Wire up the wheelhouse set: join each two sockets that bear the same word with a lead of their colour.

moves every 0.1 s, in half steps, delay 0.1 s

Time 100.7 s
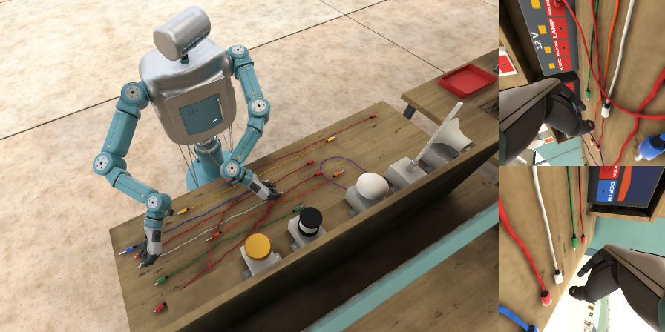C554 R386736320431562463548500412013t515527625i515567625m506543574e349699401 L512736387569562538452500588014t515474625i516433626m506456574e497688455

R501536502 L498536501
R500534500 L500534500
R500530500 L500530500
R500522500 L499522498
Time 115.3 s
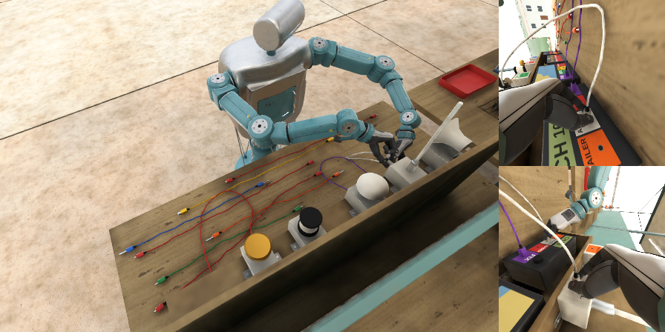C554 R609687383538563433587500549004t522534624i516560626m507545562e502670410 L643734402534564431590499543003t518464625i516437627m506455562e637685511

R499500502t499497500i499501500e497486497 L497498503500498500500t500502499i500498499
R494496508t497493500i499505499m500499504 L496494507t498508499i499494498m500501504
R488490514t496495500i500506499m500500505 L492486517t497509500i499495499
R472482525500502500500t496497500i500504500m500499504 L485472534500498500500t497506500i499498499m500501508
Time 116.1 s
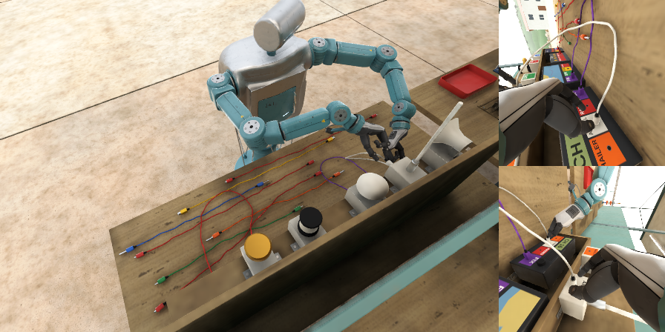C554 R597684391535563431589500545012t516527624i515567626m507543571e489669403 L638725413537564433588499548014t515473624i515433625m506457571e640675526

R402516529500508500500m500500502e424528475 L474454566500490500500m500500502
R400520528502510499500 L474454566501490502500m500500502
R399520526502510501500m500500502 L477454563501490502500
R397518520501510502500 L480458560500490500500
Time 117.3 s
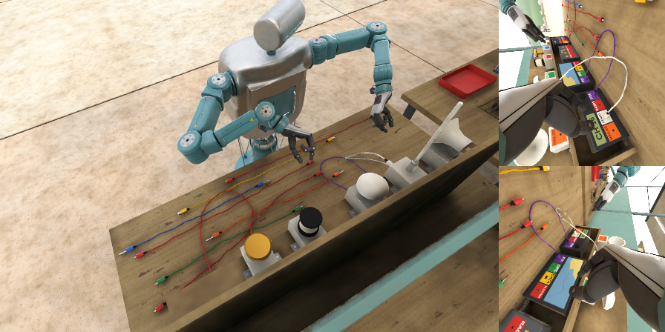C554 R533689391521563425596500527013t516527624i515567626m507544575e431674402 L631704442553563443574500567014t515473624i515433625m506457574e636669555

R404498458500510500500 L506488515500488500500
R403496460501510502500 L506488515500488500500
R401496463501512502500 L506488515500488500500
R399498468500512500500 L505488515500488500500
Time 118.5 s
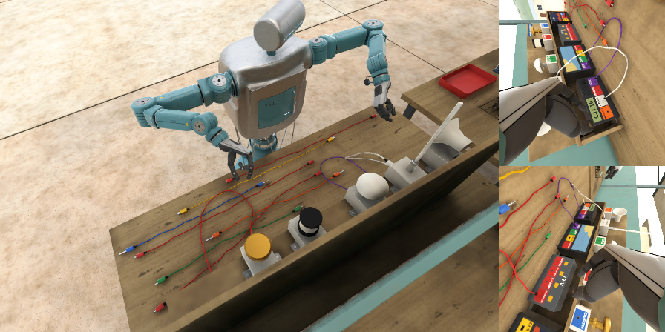C554 R482688375507563423600500509013t516527624i515567626m507544575e391665439 L634698450563563455558499581014t515473624i515433625m506457574e634669560

hold
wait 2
B499497500
B498490500
B497480500
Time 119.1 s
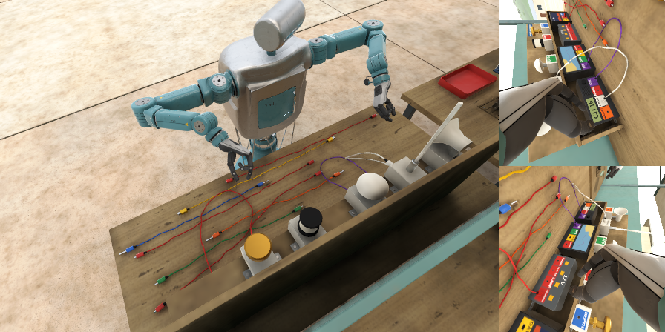C554 R481687375506563423600501509013t516527624i515567626m507544575e389665438 L634698450563563455558499581014t515473624i515433625m506457574e632669559

B496469501
B494459501
B492451501
B491445500
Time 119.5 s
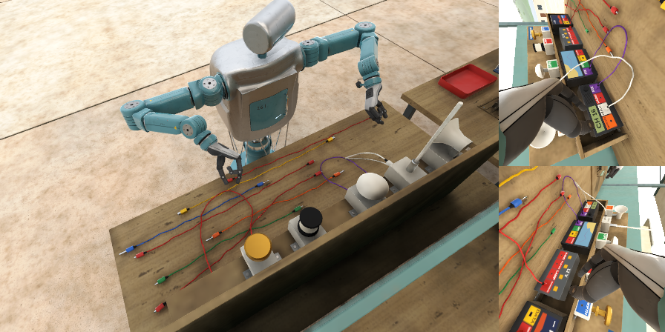C554 R467688370506563423600501509013t516527624i515567626m507544575e374665432 L620698445563563455558499581014t515473624i515433625m506457574e616669554

B490440500
B490437501
B490435501
B490435501
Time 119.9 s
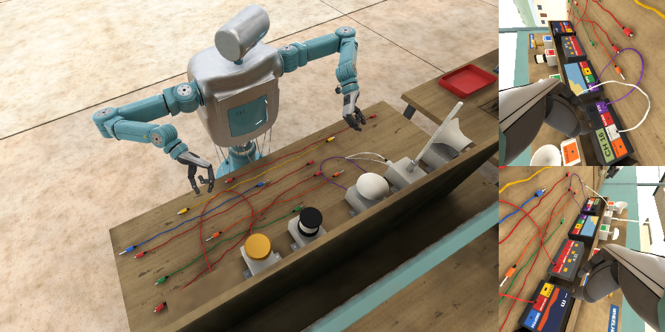C554 R442688361507563423600500509013t516527624i515567626m507544575e347665423 L594698437563563456558499581014t515473624i515433625m506457574e590669545

B490436501
B491440501
B492446501
B493453501
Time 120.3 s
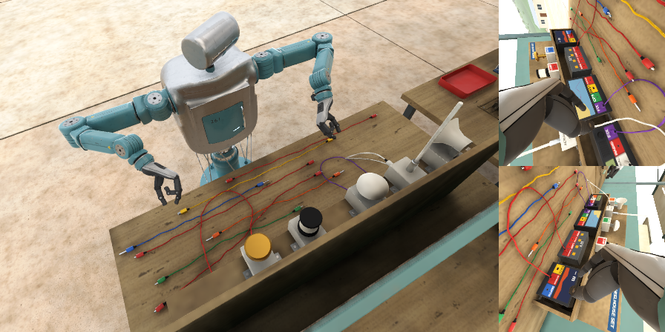C554 R416688352507563423600500509013t516527624i515567626m507544575e322665414 L568698428564563456558499582014t515473624i515433625m506457574e564669537

B494461500
B495470500
B496480500
B498490500
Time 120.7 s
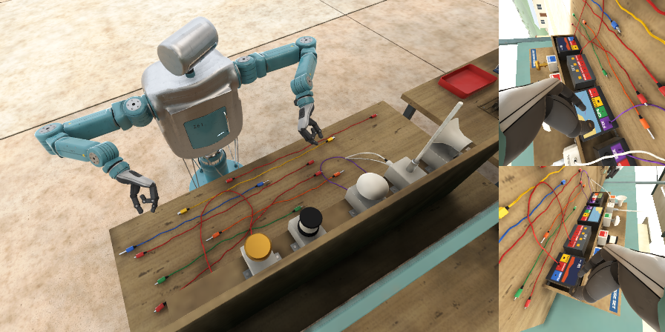C554 R400688346507563423600500509013t516527624i515567626m507544575e309665409 L552698422564563456558499582014t515473624i515433625m506457574e551669532

hold
hold
hold
hold
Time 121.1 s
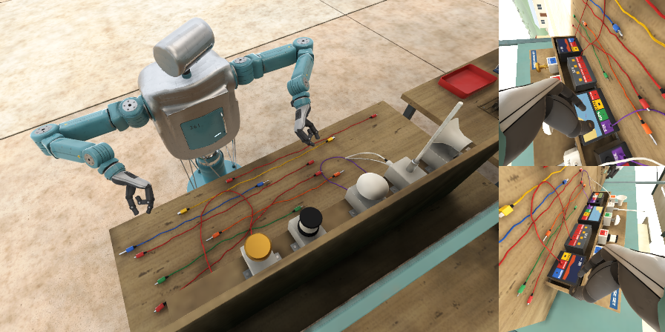C554 R400688346507563423600501509013t516527624i515567626m507544575e308665409 L552698422564563456558499582014t515473624i515433625m506457574e551669532

hold
hold
R501506496500504500500t500499500 L501504498500494500500
R501514489500510500500 L502508493500488500500
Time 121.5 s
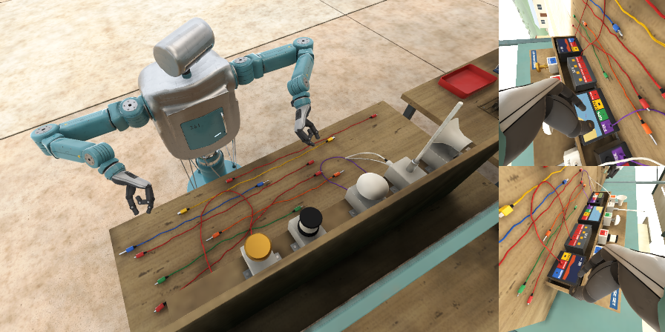C554 R400688346507563423600500509013t516527624i515567626m507544575e309665409 L552698422564563456557499582014t515473624i515433625m506457574e551669531

R504526480500518500500 L505516488500480500500
R508534472500526500500 L506522484500470500500
R510538470498530501500 L507524481499464498500
R508540471498532501500 L507524481499464498500
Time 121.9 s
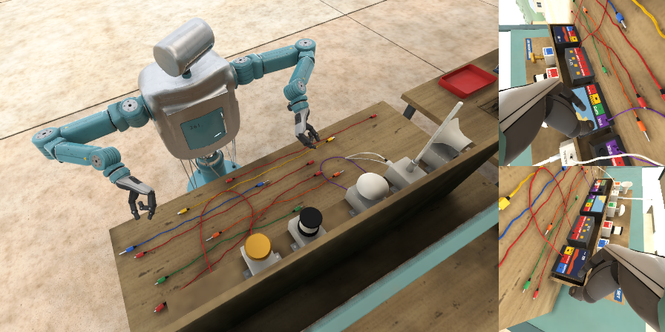C554 R400694341495563423600501494014t515527624i515567626m507544575e312668402 L553702420570563468542499591014t515473624i515433625m506457574e554669523

R505540474498534501500 L508524485499464498500
R501542477500534500500 L507526488500462500500
R500542479500532500500 L505526488500462500500
R499544482498532501500 L505526488499462498500
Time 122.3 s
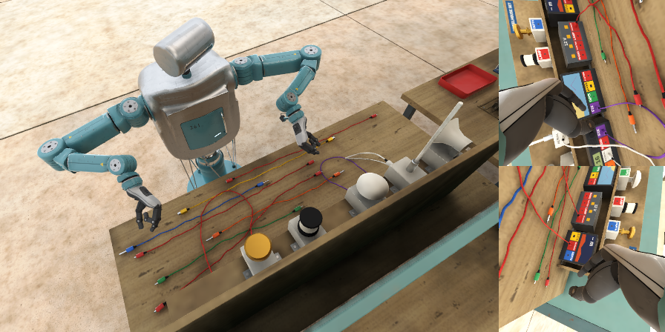C554 R400702336476563426595501470014t515526624i515567626m507544575e319674393 L555707417577563488516499599014t515473624i515433625m506457574e557670508

R499544482498532501500 L505528488499462498500e502506422
R500544479498532501500 L507528488500464500500e496506424
R501546477500532500500 L508526485499464498500e495508428
R504546472500532500500 L508530485499464498500
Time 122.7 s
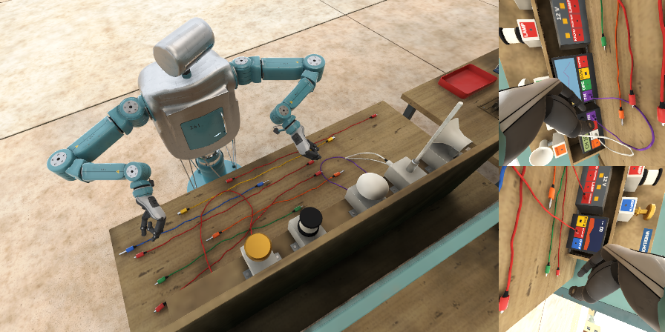C554 R400712332460562433586500449014t515526624i515567626m507544575e328681386 L556713416578562509489499599014t515473624i515433625m506457574e557671493

R508544464498528501500 L506530486500468500500
R516540456498522501500 L507530488500474500500
R523538445500518500500e555526473 L506530492500480500500
R529538435500514500500e558520472 L505532494500484500500
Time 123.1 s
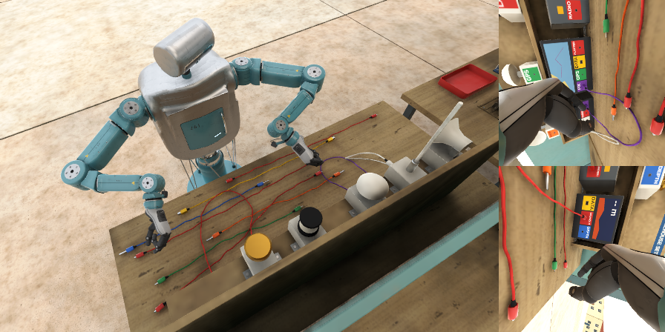C554 R401721324447562442574500433014t515526624i515567626m507544575e339688380 L557719413574562526467499594014t515473624i515433625m506457574e555675482

R533534428498510501500 L503534495500488500500
R537534427500508500500 L503534495499490498500
R538530424500506500500 L503532497499490498500
R538530424500506500500 L503532497500490500500
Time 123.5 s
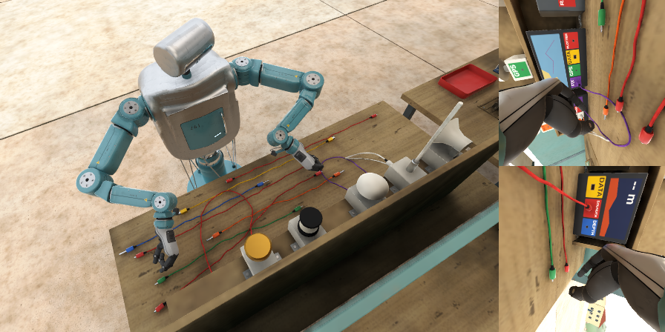C554 R408729309442562447568501427014t515526624i515567626m507544575e353692375 L558726413572562533458500591014t515473624i515433625m506457574e553679477

R536530425498506499500 L503534495500492500500
R534528431498506499500 L503530495500492500500
R524522447 L501522498500494500500
R517512466500502500500 L500514500500496500500
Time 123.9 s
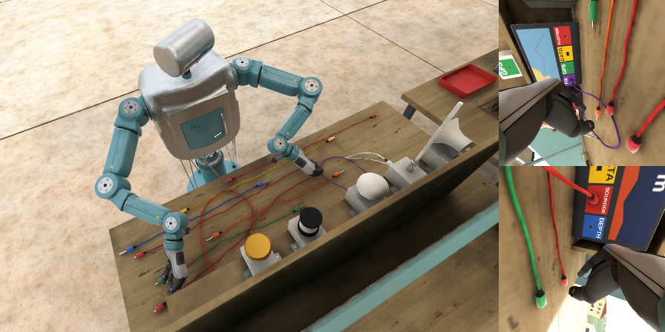C554 R416735294439562450564500423014t515526624i515567626m507544575e368695373 L559733412569562538452500588014t515473624i515433625m506457574e551682474

R508504483 L500506500
L500502500
hold
hold
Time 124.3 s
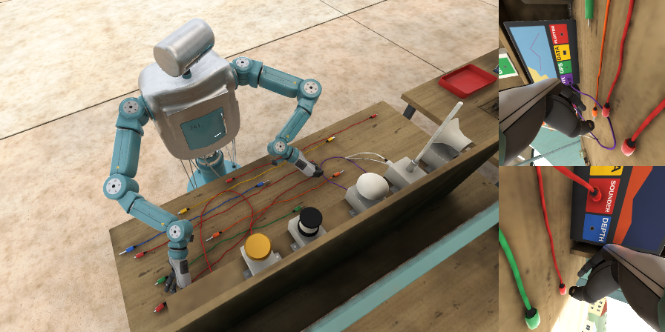C554 R417736291439562450564500423014t515526624i515567626m507544575e370695372 L559734412569561538451500587014t515473624i515433625m506457574e551683474

R492506494 L500508500
R485514486e496496499 L500518500
R476524476 L500530500500498500500e496508493
R471528471499500498500 L500536500e493510492
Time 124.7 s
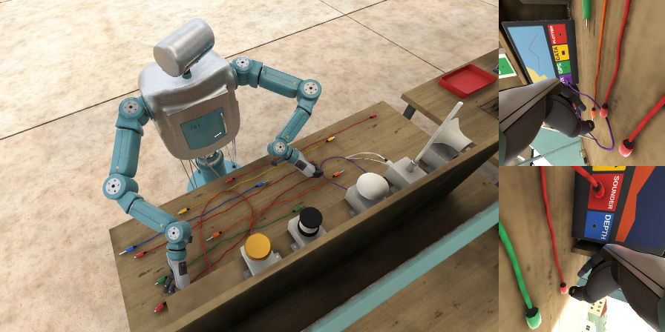C554 R415738289439561450564500423014t515526624i515567626m507544575e370695372 L559737412569561539451500587014t515473624i515433625m506457574e551684473

R471532473 L500536500
R477528480 L500534500
R486522488 L500526500
R491512492 L500516500
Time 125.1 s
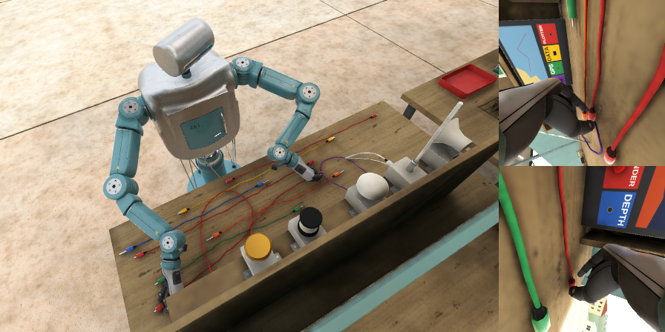C554 R410744284439562450564500423014t515526624i515567626m507544575e370697373 L559744412569561539451500587014t515473624i515433625m506457574e549687472

R495506497 L500508500
hold
hold
Rt500503500i500496500 Lt501498500i500502500
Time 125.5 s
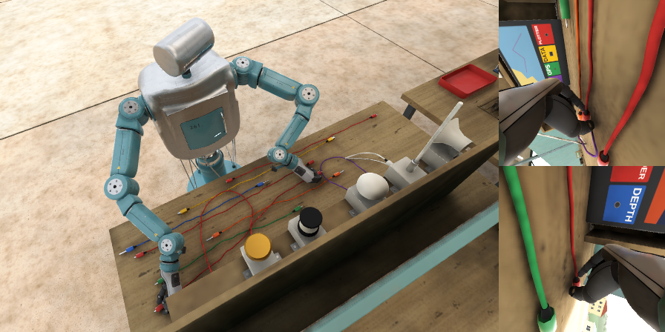C554 R409745283439562450564500423014t515527624i515567626m507544575e370697373 L559746412569561539451500587014t515473624i515433625m506457574e549688472

Rt500505500i500494500 Lt500496500i500504500
Ri500494500 Li500505500
Rt500505500i501494500 Lt500496500i500505500
Rt500504500i501494500 Lt500496500i500505500
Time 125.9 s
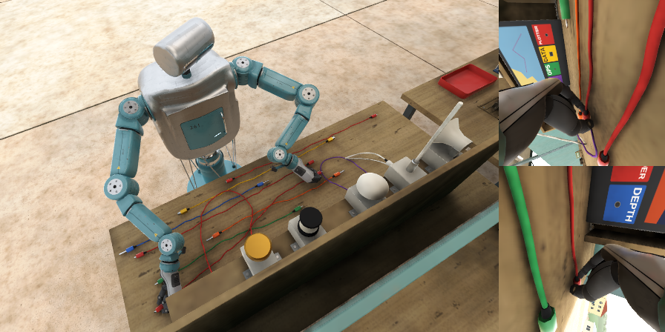C554 R409745283439562450564500423006t515531624i516560626m507544575e370697373 L559746412569561539451500587008t515470624i515437626m506457574e549688472

Rt500504500i501494500 Li501506500
Rt500503499i500495498m500500499 Lt500496500i501506500
Rt501509497i502490496m500500497 Lt500498500i501507499
Rt501512496i502489495 Lt501496499i501507498
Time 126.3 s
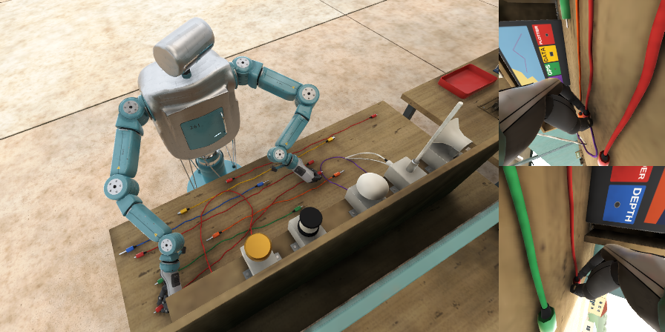C554 R409745283439562450564500423004t515532625i516558626m507544574e370697373 L559745412569561539451500587004t515467625i515440626m506456574e549688472

Rt501508498i501494498m500500497 Lt501490496i502512495m500500497
Rm500500497 Lt502484494i503516493
Rm500500497 Li503515494m500500497
Rt501506498m500500497 Li503515494m500500497
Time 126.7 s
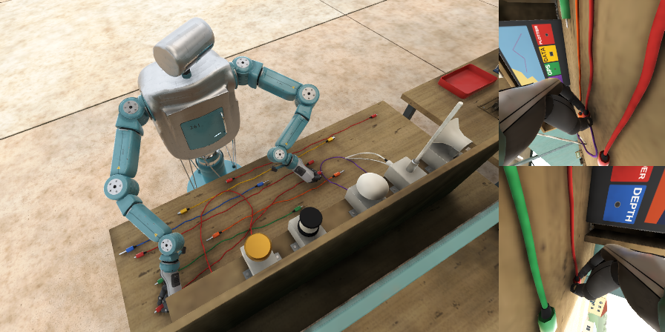C554 R409745283439562450564500423003t515533624i516558626m507544570e370697373 L559745412569561539451500587002t515466624i516442625m507456571e549688472

Lm500500497
Rm500500497 Li502516494m500500497
R502498499 L500500500
R508492506m500500497 L500492500m500500497
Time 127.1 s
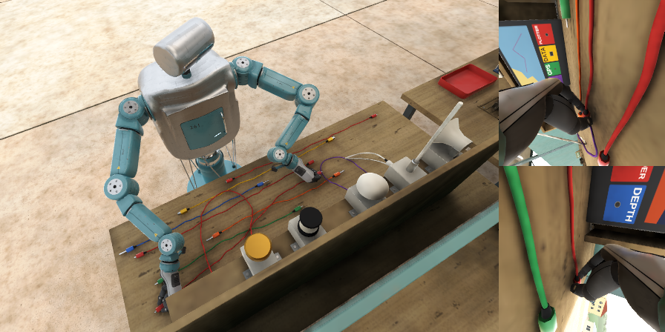C554 R409745283439562450564500423004t516532624i516558625m507544567e370697373 L559745412569561539451500587002t515466624i516442625m507456568e549688472

R515484514 L500480500t501490498i502511497m500500497
R523468527500498500500 L500462500t501494499i501507498m500500497
R527456540500494500500 L499448502500504500500m500500497
R518446553500488500500 L495440506500510500500m500499498
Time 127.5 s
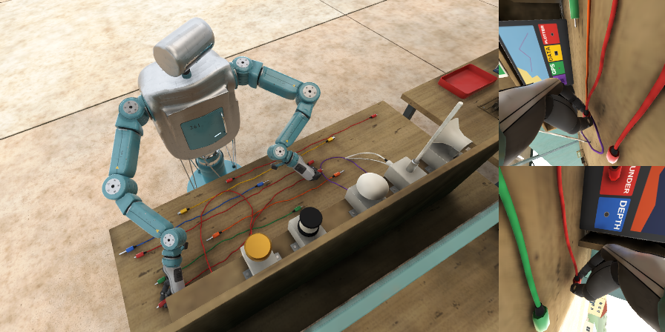C554 R413739289441562448565500424004t516532624i516558625m507544565e367695373 L559738412569562538452500588003t515467624i516442626m507456564e551685474

R502442562500482500500t500507498i501493497m500501499 L493436506500514500500e515464523
R485442569500476500500t500509498i501491497m500501498 L490436509500516500500e516462526
R472440573500470500500t501511497i502490496 L489438512500520500500e517464535
R465440577501468502500t501512496i502488496 L489438512500522500500
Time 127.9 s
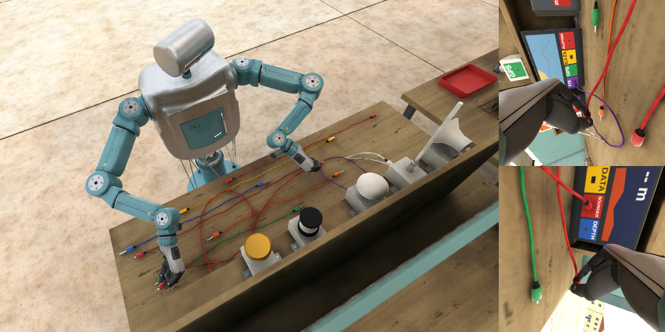C554 R411727303450562439577499437004t515533624i516558625m507545563e350691375 L557725414573562529463500593004t515467624i516442626m507455563e554677480

R463438578501468502500t501513496i502487495 L489436512500522500500
R463440578502466499500t501515495i502485495 L489436512500524500500
R465440577502466499500 L489438512500524500500
R463440578500466500500 L489438512500524500500
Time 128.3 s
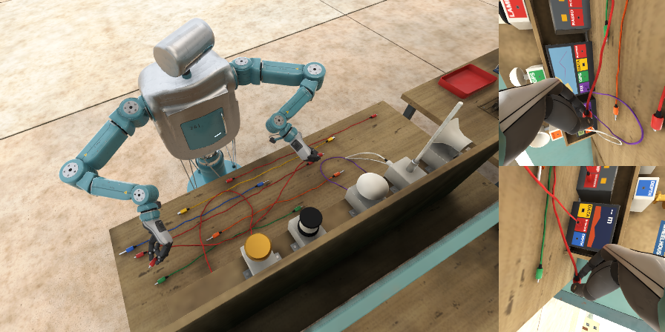C554 R404714319467561428591500458003t515533624i516558625m507545563e329681385 L555711416577562516480500598004t515467624i516442626m507455563e556671489

R462440576500466500500 L491438511500522500500
R463442572502468499500 L491440511500522500500
R467444566502470499500 L491444511500520500500
R476458551500476500500 L494458508500516500500e498478530
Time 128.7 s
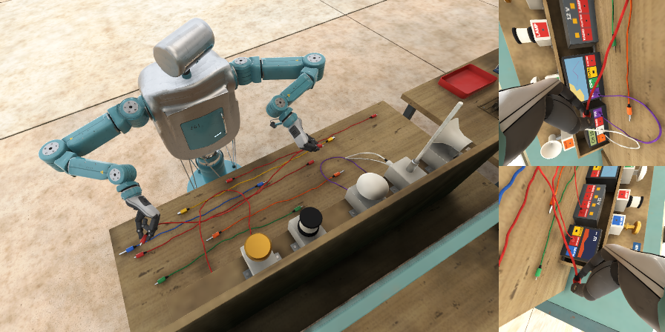C554 R397702334484561423598500480003t515533624i516558626m507545563e314670400 L552699418579562503496500600004t515467624i516442626m507455563e557667499

R482472532500484500500 L495474506500510500500
R492488515t501512496i502487495 L498488501
Rt501507498i502492497 L500496500
Rt501505499i501493498
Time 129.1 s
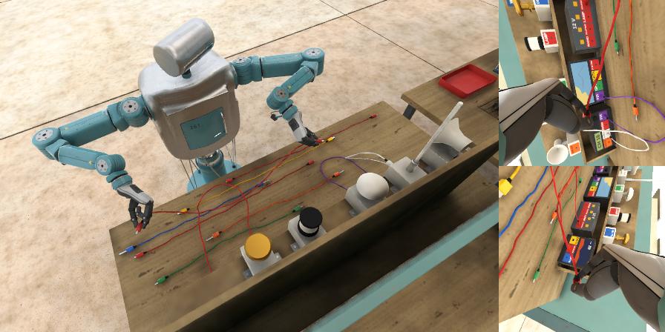C554 R396698339490561422599500487003t515533624i516558625m507545563e310667406 L552695418579562499501500600004t515467624i516442626m507455563e557665501

hold
hold
Rm500500501
hold
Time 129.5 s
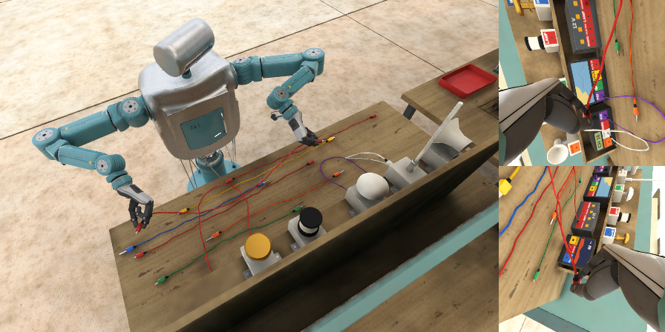C554 R395698338490561422599500487004t516532624i516558626m507545563e310667406 L552695418579562499501500600004t515467624i516442626m507455563e557665501

hold
hold
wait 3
B500501500
B503509499
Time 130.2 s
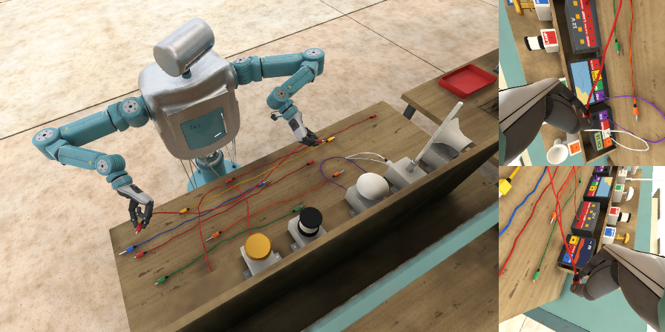C554 R395698338490561422599500487004t516532624i516558626m507545564e310667406 L552695418579562499501500600004t515467624i516442626m507455563e557665501

B508522498
R504498501 B513535498
B515540498
Lt500492498 B513535498
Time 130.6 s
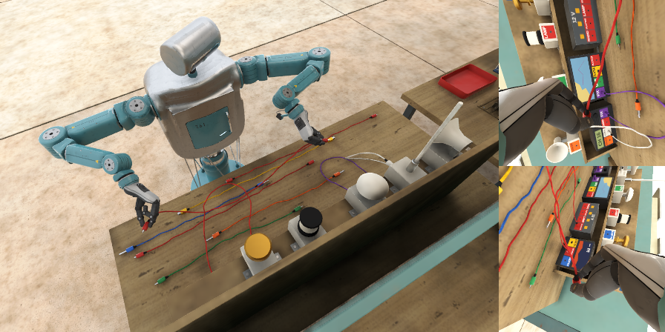C554 R406698340489562422599500486004t516532624i516558626m507545564e323667408 L563695419579562499501500600004t515467624i516442626m507455563e571665502

B507520498
hold
hold
Rt499507498
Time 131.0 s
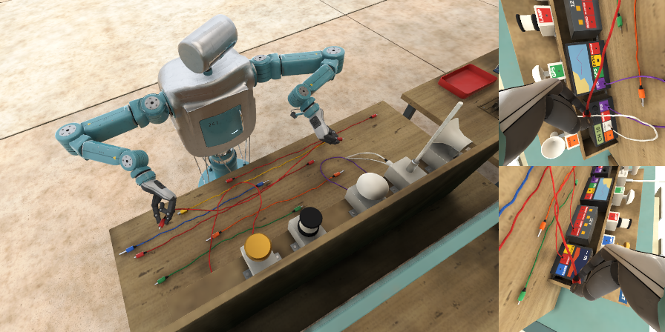C554 R413698341489561422599500486004t516532624i516558626m507545564e329667409 L571695420579562499502500600004t515467624i516441626m507455563e576665503

hold
hold
hold
hold
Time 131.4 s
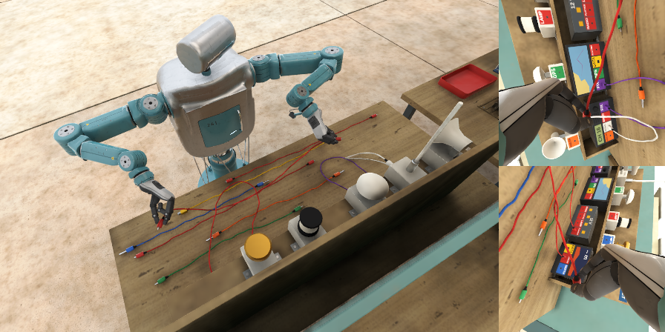C554 R413698341489561422599500486004t515533624i516558626m507545564e328667409 L570695420579562499501500600004t515467624i516441626m507455563e576665503

hold
hold
hold
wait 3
R509502503500498500500 L492500494500506500500
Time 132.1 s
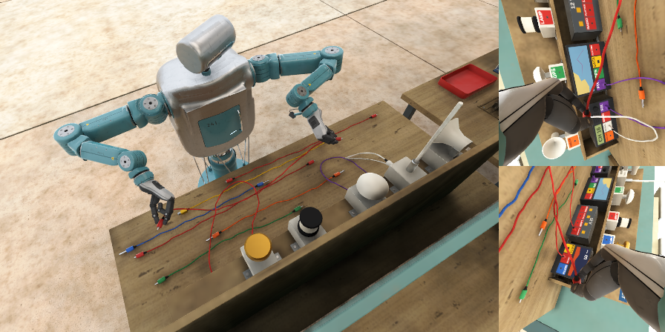C554 R413698341489561422599500486004t515533624i516558626m507545564e328667409 L570695420579562499501500600004t515467624i516441626m507455563e576665503

R523508506500494500500 L481500487501512502500
R540514509502490499500 L468500476501520504500
R556520513502488501500 L455500468502528506500
R567522514502486501500 L446500460502534506500
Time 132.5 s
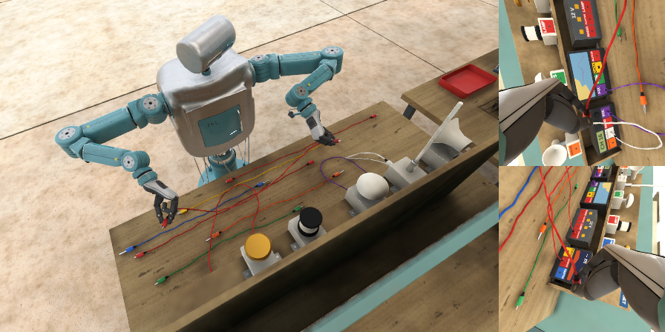C554 R419700343493562422600500491004t515533624i516558626m507545564e332670404 L565695416577563491512500599004t515467624i516441626m507455563e576664501

R570522517502484501500 L446498458502536508500
R570522517502484499500 L443498463503538510500
R570522517504484499500 L439498470503538510500
R572524516504484499500 L440500474504536507500t500492497e497492484
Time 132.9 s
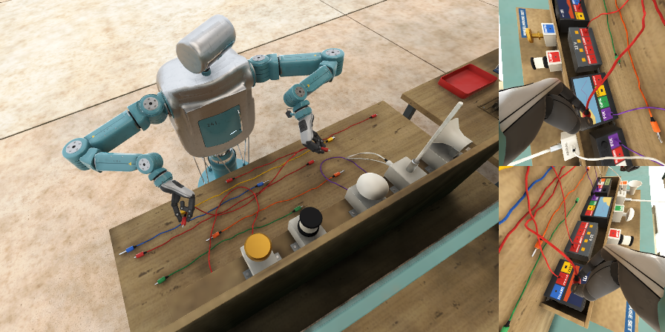C554 R434705346501563423600500502004t515533624i516558626m507545564e340676394 L553695407568567472538499592004t515467624i516441626m507455563e576664497

R572524516502484501500t501506498 L440502474504536507500i501507498e497490482
R572524516502484501500 L446510474505536509500
R576524517502482499500 L455520474505534509500
R580526518502482499500e563528465 L471536473504530507500t501491498i502509498
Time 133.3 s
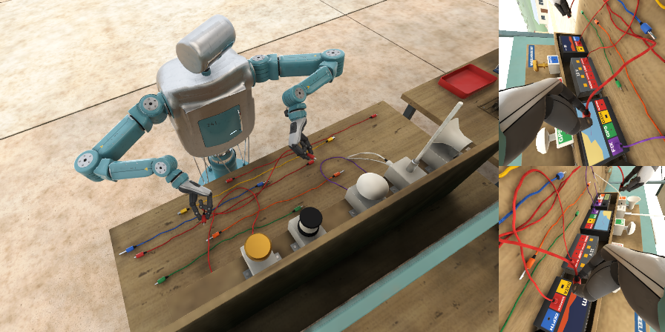C554 R450710350510565425599501514004t514532624i516558626m507545564e352683385 L540697401555572458561499579003t514466624i516441626m507455563e576663493

R587528520502482501500e568524463 L485552471504526505500t501493498i501507498
R592528521504482501500 L499566469503524503500
R592530521504482499500 L506574465503524503500
R591532519502480499500 L511576459503524503500
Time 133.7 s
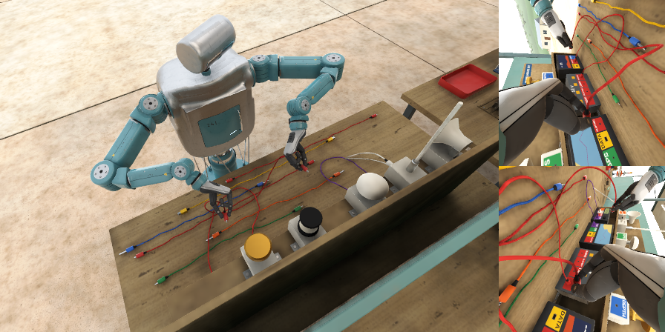C554 R469716354519567428596501527004t514532624i516558626m507545564e368689378 L537708394544575451575499566004t514466624i516441626m507455563e575669491

R592532516502480499500 L515576454500522500500
R591532511504482501500t502507498i501492497 L521572450496520499500t501491498i501509497e493518469
R587534499504482501500t503509498i502491497 L522566448493518498500t502490497i502510496
R583536484502484499500t503511497i502490496m500500499 L525554445490516495500t502488497i502512496
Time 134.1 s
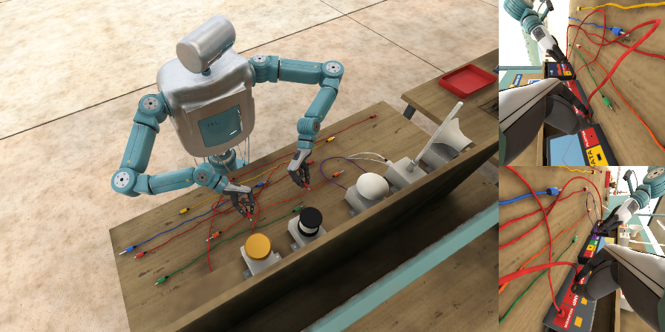C554 R489723357528569433592501540004t515532624i516557625m507545564e384693375 L541724383536575444584500554003t514466624i516441626m507455563e574673484

R576538469502486499500t502513497i502489496 L527548442489514493500t502486496i502513496
R570538462502488499500t502514496i502487495 L528536446489508493500t502485495i502514495
R561534461502490499500t501515495i502485494 L526526453490504495500t502485495i503516495
R545524468 L518516468491502497500t501487496i502514495m500500499
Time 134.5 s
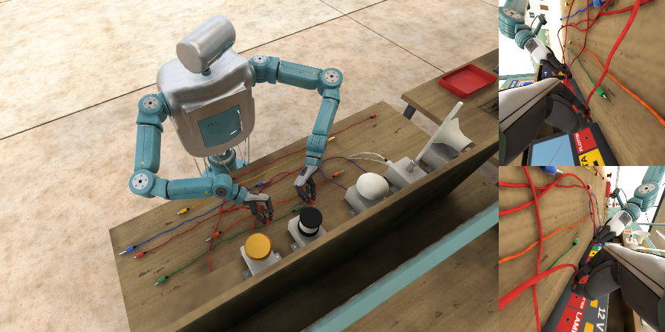C554 R505732351535570437587500549003t516533624i516557625m507545563e399693375 L546733371534569436588500547003t515466624i516441626m507455563e571676476

R527516479499496498500 L511508480t501492498i501509497
R512506490t502512496i502488495 L504504493497500497500t501494498i501507497
R503502497500500500500t501508498i501493497 L501500498i501507498m500500501
Rt501506498i501494498
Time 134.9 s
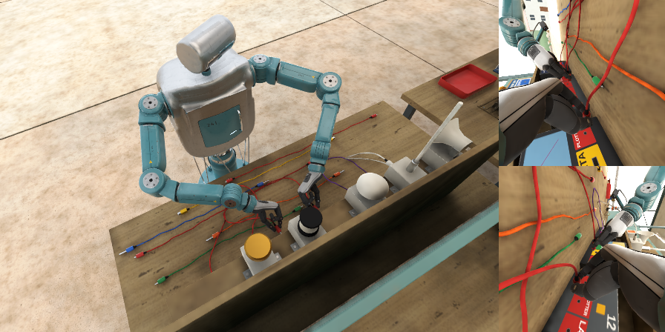C554 R511735347537570438586499551004t515533624i516557625m507545563e403693375 L548735367535566433589500546004t515466624i516441626m507455562e570677474

Li501507498
hold
R499500498m499500501
R502500493498502499500 L503500495
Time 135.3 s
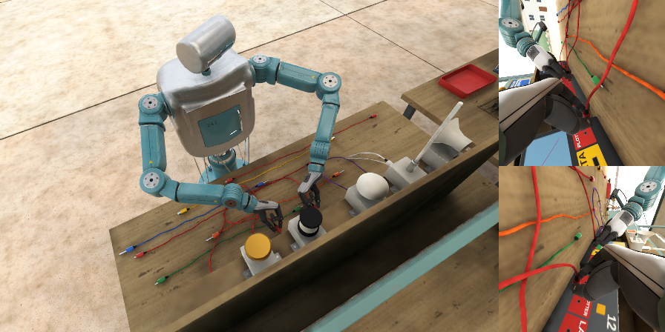C554 R511735348536570438586500550004t515532624i516558625m507545563e403693375 L548735367535566433589500546004t515467624i516441626m507455563e570676474

R509502487496504499500 L508500485498500501500
R514502477493506498500 L513500473498498499500
R519502467493506496500 L518500468498496499500
R519502467493506496500 L518500468498498499500
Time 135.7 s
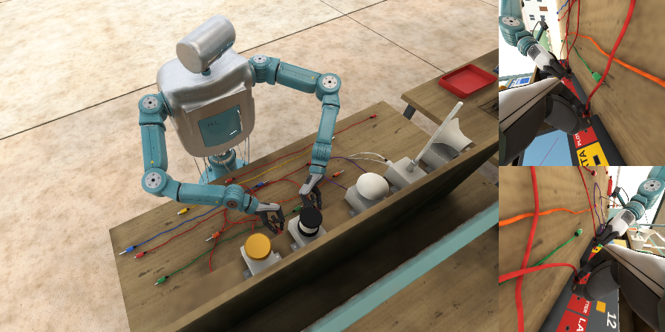C554 R513735344535567435588500548004t515532624i516558625m506545564e407694376 L550734363536565433588500547004t515467624i516441626m507455563e569677470

R516502470495506497500 L519500472
R514500477 L513500475
R511498480498500499500 L511500480498498501500
R506498486498500499500 L509500487
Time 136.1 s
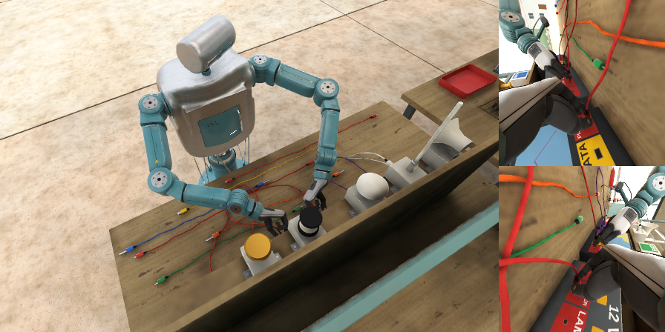C554 R516735338534565432589500545004t516532624i516558625m506545564e411693377 L553735358536564432588500547004t515466624i516441626m507455563e567681467

R502500487t500507499i501493498 L509498489t501492498
Rt499509498i501491497 Lt500490497i501509497
Rt499510498i502490497m500500499 Lt500489497i502511497
Rt499512497i502488496 L505500494499500498500t500488496i502512496m500500499
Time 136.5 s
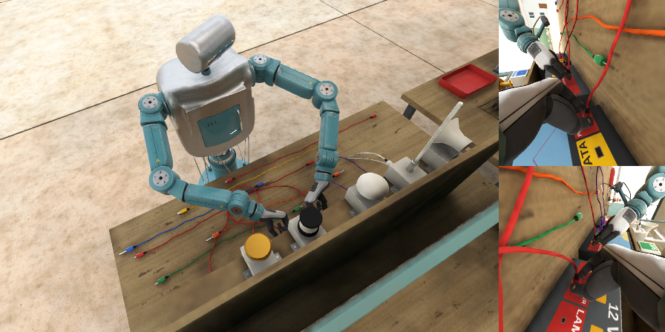C554 R517735337535564432589500545004t518533624i516558625m506545564e411693377 L554735357537564432588501548003t517466624i516441626m507455563e566682467

Rt498513496i502487495 Lt500486495i502514495
Rt498515495i502485494 Lt500485495i502516494
Rt499518494i503482493 Lt500482494i503519493
R500502492500494500500t500528488i505473487m500500501 L507498496500502500500t501472488i505528487m500500501
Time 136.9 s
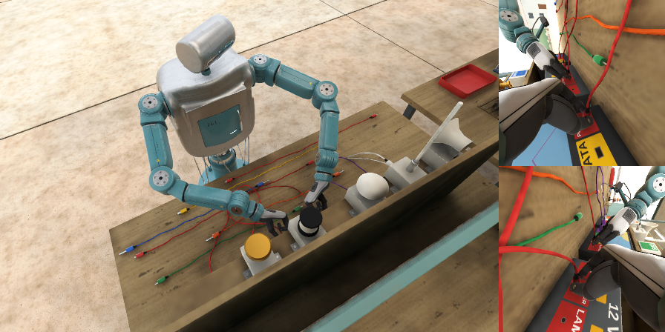C554 R517735337535564431589500545003t518533624i516557625m506545563e411693377 L554735357537564432588500548003t517466624i516441626m507455563e566682467

R497502488500488500500t501531486i506470484e498478492 L509498495500506500500t502469486i506531484
R498500486500488500500 L510498493500506500500t502469485i505532483
R502498485i506470484m500500499 L510498491498504501500
R503500482498496501500 L511498488498504499500m500500499
